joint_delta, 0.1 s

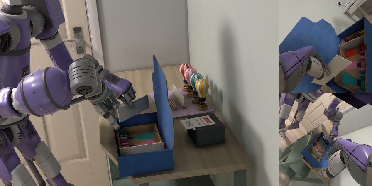R joints 71 54 -34 76 -74 95 74, 508 -301 270, 38 17 -91, -41 91 0, 18, tips 15 24 125, 15 70 126, 6 43 74, -10 40 66. L joints 25 16 -40 128 -18 -83 11, 431 67 150, 36 28 -89, -89 40 -23, 0, tips 14 -41 124, 17 -53 126, 6 -45 63, -10 -43 56. Torso joints 498. Base. Camera 928 -1326 815, -29 88 -39, 96 28 -9

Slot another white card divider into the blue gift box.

R500500500499500500500499t500500500i500500500m500499500r500500500 L555513476446638601426500t505474487i505528485m500500500r500500500 B500500500
